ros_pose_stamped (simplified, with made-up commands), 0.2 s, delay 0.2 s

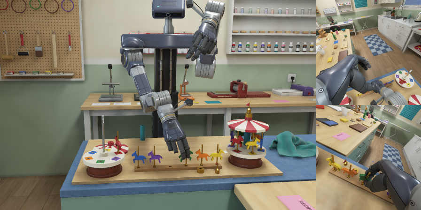R 698 -22 68, 4 28 -96, 100 2 5, 3, tips 15 38 124, 24 56 125, 6 56 125, -10 40 63, -21 39 57. L 667 -5 434, 0 -50 -87, -100 0 0, 47, tips 15 -16 125, 24 -78 125, 7 -78 125, -10 -41 66, -21 -39 60. Base. Camera 1675 -220 470, -97 10 -21, 10 100 1
right_pose: {position: {x: 0.6975, y: -0.0222, z: 0.0680}, orientation: {x: -0.688, y: -0.711, z: -0.118, w: 0.083}}
right_gripper: {position: 0.0027}
right_thumb: {thumb_x: 0.0148, thumb_y: 0.0385, thumb_z: 0.1240}
right_index: {index_x: 0.0244, index_y: 0.0559, index_z: 0.1254}
right_middle: {middle_x: 0.0059, middle_y: 0.0565, middle_z: 0.1250}
right_ring: {ring_x: -0.0098, ring_y: 0.0400, ring_z: 0.0631}
right_little: {little_x: -0.0207, little_y: 0.0389, little_z: 0.0570}
left_pose: {position: {x: 0.6665, y: -0.0049, z: 0.4337}, orientation: {x: 0.685, y: -0.681, z: 0.183, w: 0.183}}
left_gripper: {position: 0.0468}
left_thumb: {thumb_x: 0.0151, thumb_y: -0.0162, thumb_z: 0.1246}
left_index: {index_x: 0.0236, index_y: -0.0779, index_z: 0.1255}
left_middle: {middle_x: 0.0068, middle_y: -0.0782, middle_z: 0.1254}
left_ring: {ring_x: -0.0095, ring_y: -0.0407, ring_z: 0.0661}
left_little: {little_x: -0.0213, little_y: -0.0395, little_z: 0.0600}
base: {forward: 0.0000, left: 0.0000, turn_left: 0.000}

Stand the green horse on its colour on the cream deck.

right_pose: {position: {x: 0.6981, y: -0.0254, z: 0.0940}, orientation: {x: -0.688, y: -0.711, z: -0.118, w: 0.083}}
right_gripper: {position: 0.0000}
right_thumb: {thumb_x: 0.0176, thumb_y: 0.0586, thumb_z: 0.1158}
right_index: {index_x: 0.0221, index_y: 0.0460, index_z: 0.1214}
right_middle: {middle_x: 0.0054, middle_y: 0.0467, middle_z: 0.1202}
right_ring: {ring_x: -0.0098, ring_y: 0.0400, ring_z: 0.0582}
right_little: {little_x: -0.0207, little_y: 0.0397, little_z: 0.0530}
left_pose: {position: {x: 0.6664, y: -0.0048, z: 0.4338}, orientation: {x: 0.685, y: -0.681, z: 0.183, w: 0.182}}
left_gripper: {position: 0.0472}
left_thumb: {thumb_x: 0.0152, thumb_y: -0.0159, thumb_z: 0.1246}
left_index: {index_x: 0.0236, index_y: -0.0776, index_z: 0.1256}
left_middle: {middle_x: 0.0068, middle_y: -0.0784, middle_z: 0.1254}
left_ring: {ring_x: -0.0099, ring_y: -0.0404, ring_z: 0.0659}
left_little: {little_x: -0.0211, little_y: -0.0395, little_z: 0.0601}
base: {forward: -0.0002, left: -0.0002, turn_left: 0.000}
